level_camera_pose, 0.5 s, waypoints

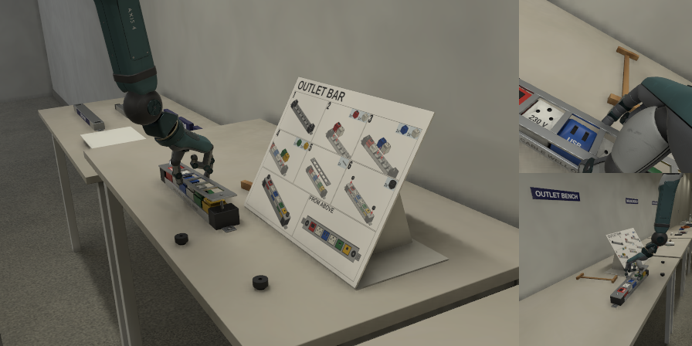R -174 436 1276, -13 96 26, 89 0 45, 31, tips 15 14 124, 14 77 125, 6 45 63. Base. Camera 1343, -2 32 95, 100 6 0
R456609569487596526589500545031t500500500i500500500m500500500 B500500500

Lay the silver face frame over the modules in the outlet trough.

R456610569487596526589500545016t502527494i504473493
